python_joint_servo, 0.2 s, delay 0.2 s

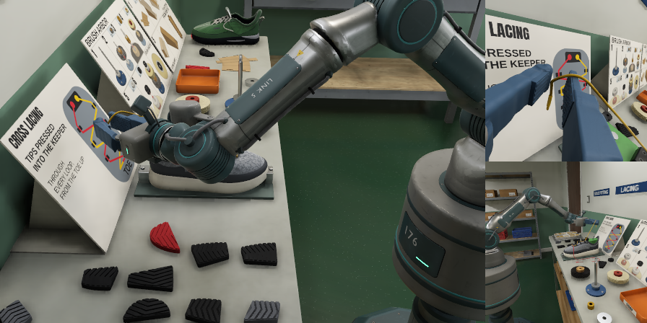R joints -2 47 81 -102 64 -51, 797 -195 1063, 49 -86 -13, -87 -49 0, 20. Torso joints 118. Base. Camera 849 650 1502, -29 -79 -54, -94 34 2
arm.servo_j([-0.030, 0.814, 1.414, -1.775, 1.114, -0.897])
arm.gripper.move(0.020)
torso.move(0.118)
base.move(0.000, 0.000, 0.000)

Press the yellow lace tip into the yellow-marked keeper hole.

arm.servo_j([-0.015, 0.752, 1.448, -1.708, 0.976, -0.965])
